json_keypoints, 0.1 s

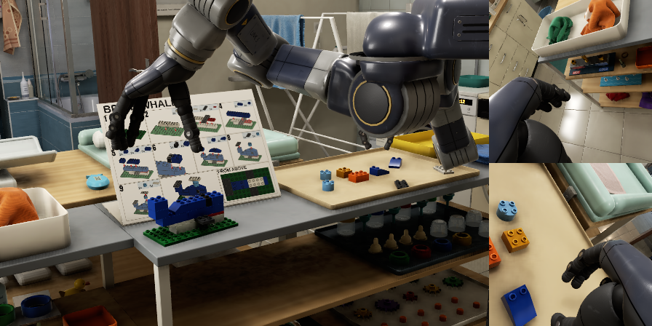R 271 -643 81, 0 2 -100, 100 -4 0, 38, tips 15 21 124, 23 73 125, 7 74 126, -10 40 66, -21 39 59. L 401 332 292, 0 0 -100, -100 0 0, 96, tips 15 12 123, 21 -106 124, 4 -106 125, -13 -107 122, -28 -104 102. Base. Camera -71 1100 487, 39 -89 -25, -92 -39 -3
{"right": {"points": [270.0, -644.9, 201.1, 241.5, -641.6, 81.0, 299.5, -644.0, 81.2], "thumb": [15.5, 20.6, 124.2], "index": [23.5, 73.3, 125.3], "middle": [6.7, 73.9, 125.6], "ring": [-9.9, 40.0, 65.6], "little": [-21.3, 39.5, 59.1]}, "left": {"points": [400.9, 331.8, 411.6, 342.6, 332.1, 291.8, 458.6, 332.1, 291.4], "thumb": [15.1, 12.0, 123.1], "index": [21.1, -105.7, 124.2], "middle": [4.0, -106.2, 125.3], "ring": [-12.5, -106.9, 121.5], "little": [-28.1, -104.4, 102.2]}, "base": [0.0, 0.0, 0.000]}

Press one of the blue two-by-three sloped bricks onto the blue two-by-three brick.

{"right": {"points": [247.7, -689.2, 196.9, 219.6, -688.7, 76.7, 277.1, -689.4, 77.0], "thumb": [15.4, 20.7, 124.2], "middle": [6.7, 73.8, 125.7], "ring": [-9.9, 39.9, 65.6], "little": [-21.0, 39.5, 59.2]}, "left": {"points": [400.4, 331.9, 412.1, 342.2, 332.0, 292.2, 458.2, 332.1, 292.0]}, "base": [0.0, -0.1, 0.000]}
